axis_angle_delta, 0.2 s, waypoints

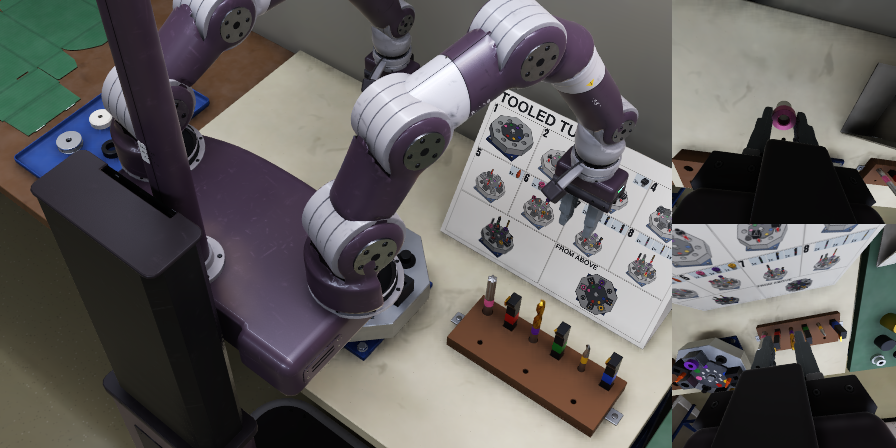R 427 -335 247, -2 0 -100, 0 -100 0, 30. L 538 115 139, 2 -1 -100, 1 -100 1, 33. Base. Camera -480 -664 1362, 46 43 -77, 64 -76 -4

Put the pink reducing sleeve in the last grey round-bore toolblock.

right position: 4.3 1.3 -3.5; rotation: 0.14 -0.99 0.02 0.7
left position: -4.6 -2.3 4.0; rotation: 0.00 1.00 -0.03 0.8; gripper: 2.2
base: 0.0 0.0 0.0
